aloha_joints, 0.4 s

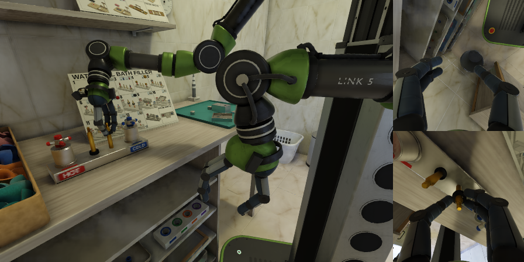R joints -17 33 66 40 -95 97, 612 19 100, -1 -1 -100, 26 -96 1, 19, tips 0 -19 145, 12 18 146, -12 17 146. L joints 0 -44 136 0 -110 0, 209 221 52, 38 -1 -93, -93 0 -38, 60, tips 0 39 145, 12 -38 146, -12 -38 146. Torso joints 688. Base. Camera 193 521 314, 21 -91 -36, -98 -22 -2
[0.004, -0.768, 2.368, 0.001, -1.912, -0.009, 0.47, 0.000, 0.039, 0.145, 0.012, -0.038, 0.146, -0.012, -0.038, 0.146, -0.304, 0.567, 1.144, 0.693, -1.662, 1.694, 0.15, 0.000, -0.019, 0.145, 0.012, 0.018, 0.146, -0.012, 0.017, 0.146, 0.688, 0.000, 0.000, 0.000]

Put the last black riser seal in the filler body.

[0.003, -0.768, 2.368, 0.000, -1.912, -0.007, 0.48, 0.000, 0.039, 0.145, 0.012, -0.039, 0.147, -0.012, -0.039, 0.147, -0.303, 0.567, 1.107, 0.692, -1.633, 1.669, 0.04, 0.000, -0.012, 0.143, 0.012, 0.013, 0.144, -0.012, 0.012, 0.144, 0.688, 0.000, 0.000, 0.000]
